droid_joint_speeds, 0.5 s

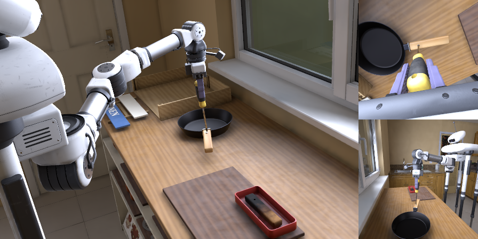R joints -53 104 91 48 78 98 34, 830 320 227, 1 -2 -100, -49 -87 1, 33. Torso joints 670. Base. Camera 74 -891 760, 43 81 -40, 85 -52 -12

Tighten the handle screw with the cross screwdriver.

[-0.02, 0.05, 0.10, 0.04, -0.10, -0.05, -2.26, 0.78, 0.000, 0.000, 0.000, 0.000]
